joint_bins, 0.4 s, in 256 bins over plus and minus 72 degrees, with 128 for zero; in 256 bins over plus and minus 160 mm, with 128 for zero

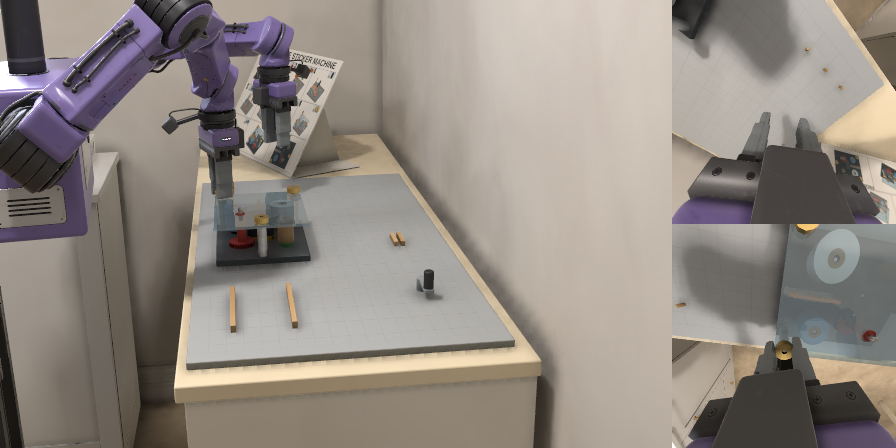R joints 134 3 60 106 -29 -70 86, 366 54 99, 0 0 -100, 22 -97 0, 24. L joints 108 56 82 101 -40 -116 -71, 505 257 143, 0 0 -100, -43 90 0, 39. Torso joints 672. Base. Camera 230 -1585 574, 20 93 -32, 98 -22 -2

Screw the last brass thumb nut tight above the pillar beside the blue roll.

146 116 115 128 152 142 188 39 128 128 128 128 128 128 128 105 128 128 128 128
